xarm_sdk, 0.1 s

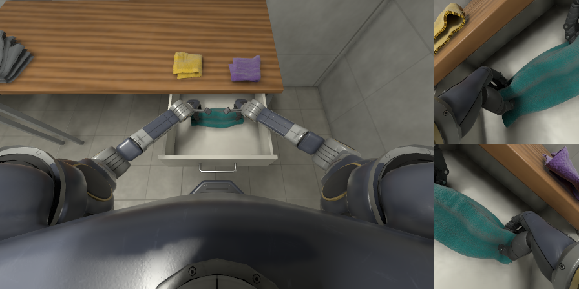R 537 -106 663, -1 8 -100, 100 7 0, 30, tips 16 24 124, 21 70 125, 4 68 125, -13 64 121, -28 66 109. L 536 101 663, 0 -9 -100, -100 7 0, 28, tips 15 -25 124, 21 -67 125, 4 -68 125, -13 -63 122, -27 -64 109. Base. Head 0 69. Camera 89 0 1378, 36 0 -93, 0 -100 0
right.set_servo_cartesian([536.8, -105.8, 663.1, -180.0, -4.9, 94.0])
right.set_gripper_position(268)
right.move_thumb(15.8, 23.7, 123.5)
right.move_index(20.7, 70.0, 125.1)
right.move_middle(4.1, 68.1, 124.8)
right.move_ring(-12.8, 64.4, 121.4)
right.move_little(-27.8, 65.6, 109.4)
left.set_servo_cartesian([536.0, 101.5, 662.6, -179.8, -5.1, -94.0])
left.set_gripper_position(250)
left.move_thumb(15.4, -24.5, 124.3)
left.move_index(21.3, -67.5, 124.8)
left.move_middle(3.8, -68.0, 125.1)
left.move_ring(-12.8, -63.3, 121.6)
left.move_little(-27.3, -64.2, 109.0)
base.move(0.0, 0.0, 0.0)
head.move(-0.1, 68.8)

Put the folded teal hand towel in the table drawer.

right.set_servo_cartesian([536.4, -105.9, 661.5, -179.9, -4.9, 94.0])
right.set_gripper_position(391)
right.move_thumb(14.8, 12.2, 124.6)
right.move_index(20.7, 80.0, 126.1)
right.move_middle(4.1, 79.6, 125.9)
right.move_ring(-12.8, 75.9, 122.9)
right.move_little(-28.3, 77.1, 110.4)
left.set_servo_cartesian([535.7, 101.4, 661.4, -179.9, -5.1, -94.0])
left.set_gripper_position(369)
left.move_thumb(15.4, -13.5, 125.3)
left.move_index(21.3, -79.0, 126.8)
left.move_middle(3.8, -79.0, 126.1)
left.move_ring(-12.8, -76.3, 122.6)
left.move_little(-28.8, -77.7, 110.5)
base.move(0.0, 0.1, 0.0)
head.move(0.0, 68.7)
